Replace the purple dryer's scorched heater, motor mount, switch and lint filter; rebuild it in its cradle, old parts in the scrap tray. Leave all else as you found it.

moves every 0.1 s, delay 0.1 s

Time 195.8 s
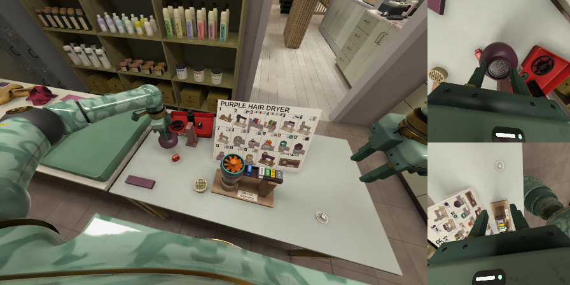C552 R590578291499600499478499402048e637531235 L446627362500600502485498599051e400558308 E512552

L537469478499462499500
L538471477499460500500
L539473476499459500500
L540474476499458499500
L541476477499458499500
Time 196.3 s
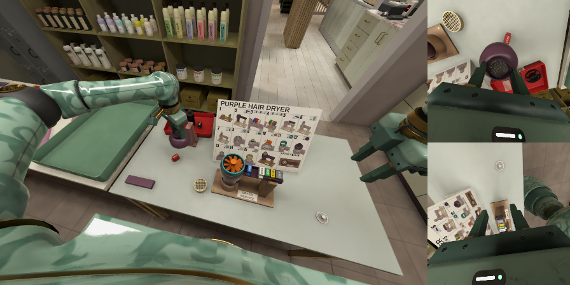C552 R590578291499600500478499402048e636531235 L466611350500600502424499565051e403548312 E512552

L541477476499458500500
L541478475499458500500
L541478475499459499500
L541479475500461499500
L541480476500463500500
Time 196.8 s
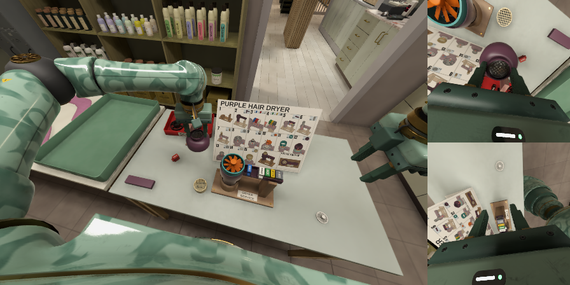C552 R590578291499600499478499402048e636531235 L490598336500600502401500488051e420534320 E512552

L542481476500466500500
L542482476500470499500
L537487478500476499500
L530491482499482499500
L520497488499489500500
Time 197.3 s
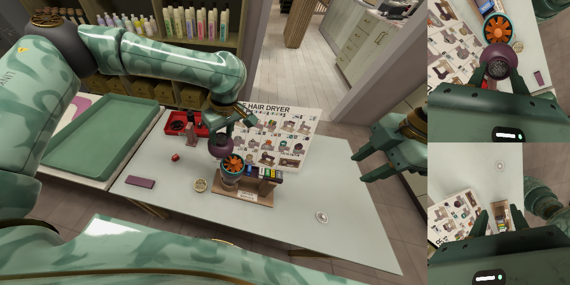C552 R590578291499600500478499402048e636531235 L510590325500600501419501442051e439522322 E512552

L512503492500494500500
L505511496
L501516499
L500512500
hold
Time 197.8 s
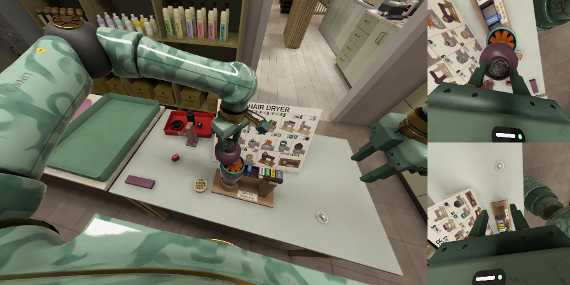C552 R590578291499600500478499402048e636531235 L514596323500600501422501438051e444524322 E512552

hold
L499499499
hold
hold
hold
L506500492
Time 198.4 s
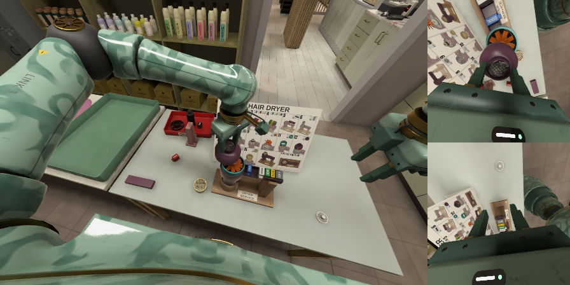C552 R590578291499600500478499402048e636531235 L514596323500600501422501438051e443524323 E512552

L511501484
L511504483500500499500
L509506487
L505509492
L502511496e503511501
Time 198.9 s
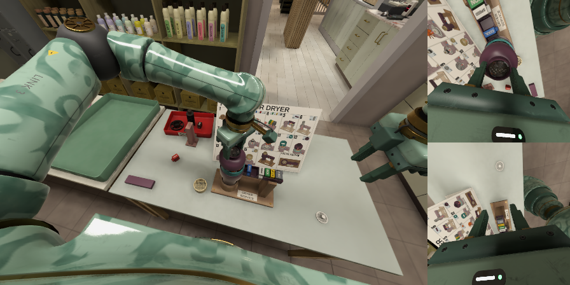C552 R590578291499600500478499402048e636531235 L518597317501600501422501438051e448525322 E512552

L500512499
L500510500
L500506500
L500502499
hold
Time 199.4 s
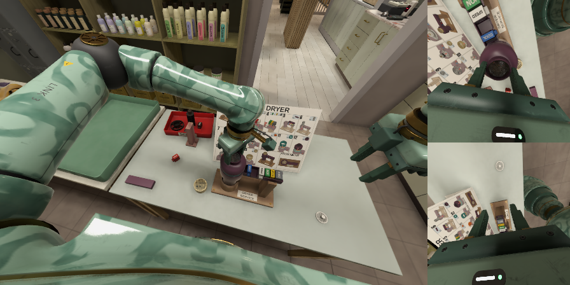C552 R590578291499600500478499402048e636531235 L519603316501600501422501438051e449530323 E512552

hold
hold
L500503500
L500506500
L500505500
hold
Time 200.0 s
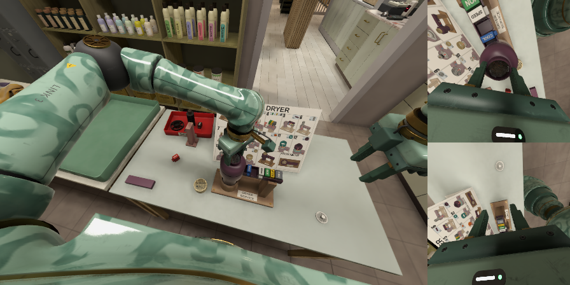C552 R590578291499600500478499402048e636531235 L519605316501600501422501438051e449531323 E512552

hold
L499502500500512499500
L499502500500525499500
L499502500500538499500
L499502500501547499500
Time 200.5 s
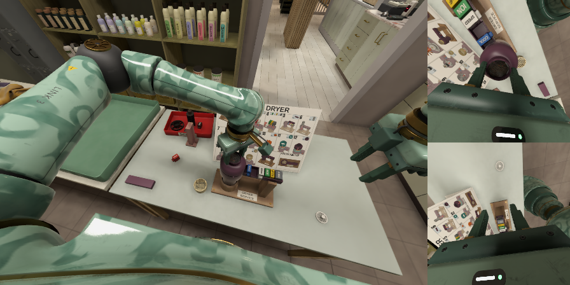C552 R590578291499600500478499402048e636531235 L519605316501600500409501458051e449532323 E512552

L499502500501552499500
L500502500501554499500e497520500
L500502500501554499500
L500502500501554499500
L499502500500554499500
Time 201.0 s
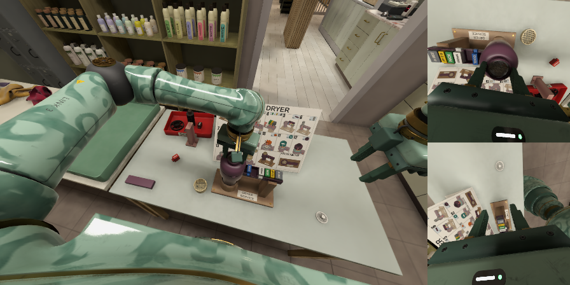C552 R590578291499600500478499402048e636531235 L519605316501600501413500549051e447540323 E512552

L499502500500555500500e497520499
L500502500500555500500
L500502499501555500500
L500502499501555499500
L500502500501555499500
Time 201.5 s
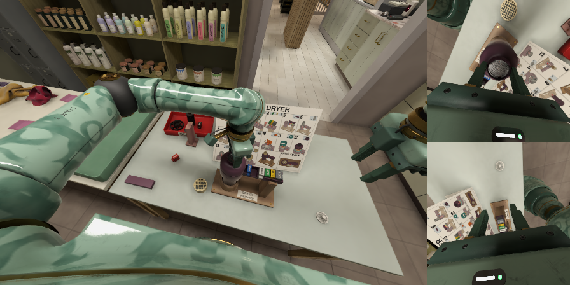C552 R590578291499600500478499402048e636531235 L519604316501600501494500600051e447547323 E512552

L500501500501555500500e500519496
L500501500501554500500
L500501500501555500500
L500501500501555499500
L500501500501555499500
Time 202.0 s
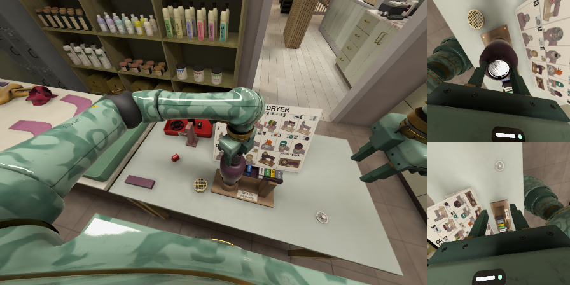C552 R590578291499600500478499402048e636531235 L519605316500600500586500552051e447557321 E512552

L500501500502554499500e501519494
L500501500502554499500
L500501500501555499500
L500501500501555499500e501520492
L500501500501555499500
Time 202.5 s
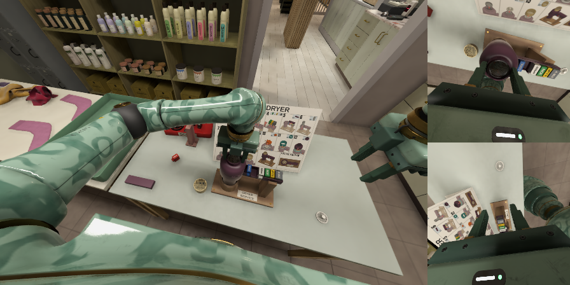C552 R590578291499600500478499402048e636531235 L518605316500600500594500466051e448563319 E512552

L500501500500554499500
L500501500500551499500
L500501500500542499500
L500500500500533499500
L500500500500519499500e499502499
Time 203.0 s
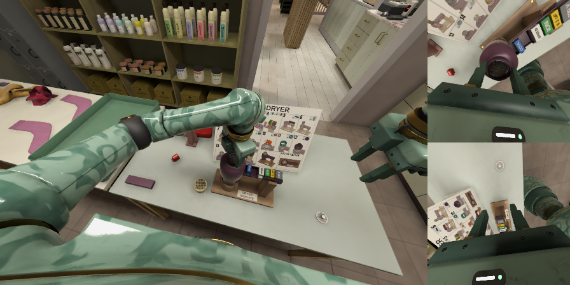C552 R590578291499600500478499402048e636531235 L518605316500600501535500406051e449570315 E512552

L500500500500507499500
hold
hold
L500500500500521500500e500501500
L500501500501543500500
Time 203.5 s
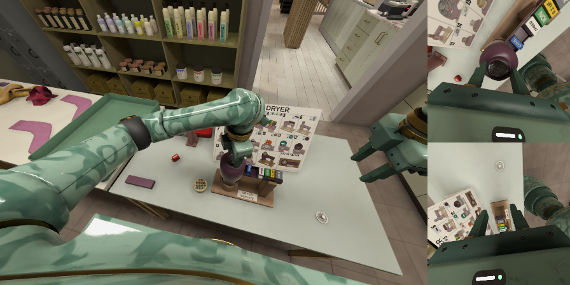C552 R590578291499600500478499402048e636531235 L518605316501600501521500402051e449571315 E512552

L500500500501552500500
L500500500501548500500
L500500500501531500500
hold
hold
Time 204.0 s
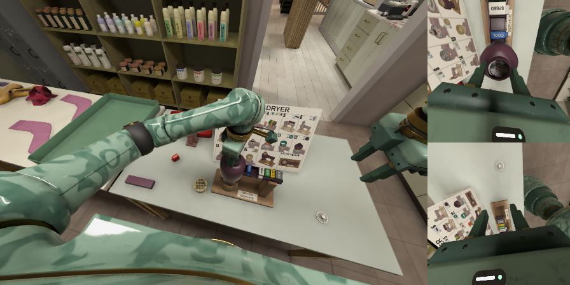C552 R590578291499600500478499402048e636531235 L518605316501600500450500414051e450574313 E512552

hold
L500500500501500499519
hold
hold
hold
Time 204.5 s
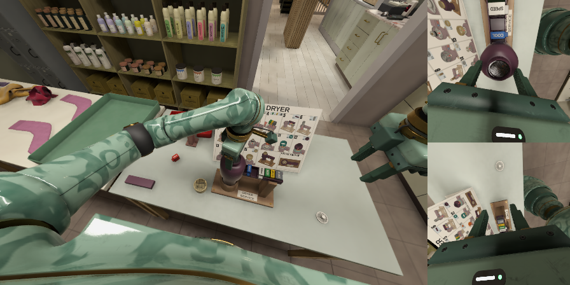C552 R590578291499600500478499402048e636531235 L519606316501600501449501414070e450575313 E512552

L500499500500493500500
L500499500500482500500
L500500500499469500500
L500500499499458500500
L500499499499451500500e496486507
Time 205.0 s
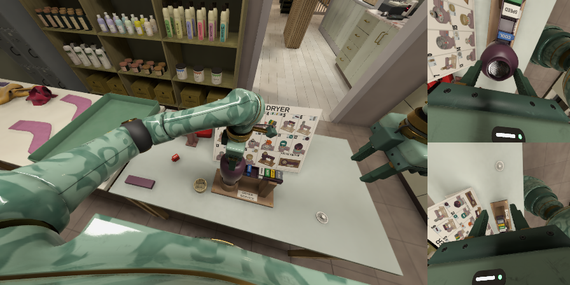C552 R590578291499600500478499402048e636531235 L519606316501600500480501402070e449572314 E512552

L499499499499448500500
L499500499499447500500
L500500500499447500500e497486506
L500500500499447500500
L500499500500447500500
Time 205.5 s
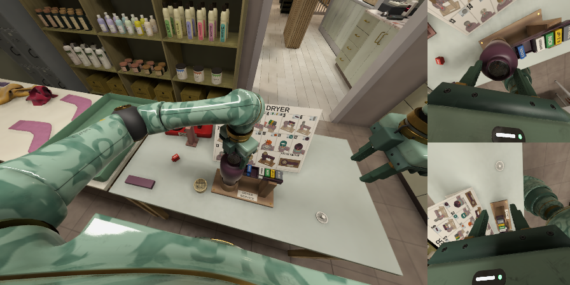C552 R590578291499600500478499402048e636531235 L519606316501600500569499428070e447565318 E512552

L499499499500447500500e498486505
L499500499499448500500
L500500500499454500500
L500499500499463500500
L500499499499475500500
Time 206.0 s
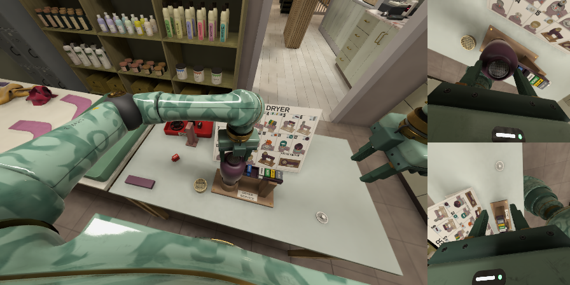C552 R590578291499600500478499402048e636531235 L519606316501600501599499516070e446556321 E512552

L500499499500488500500
L499500500500497500460
L500500500500501500460
L500500500500501500460
L500500499500501500490
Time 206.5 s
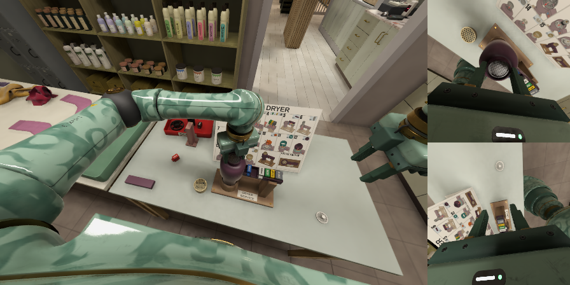C552 R590578291499600500478499402048e636531235 L519606316501600500597499526051e446555321 E512552

L500500499500512500490
L500500499500532500490e501512497
L500500499501547500500
L500500499501552500500
L500500499501542500500
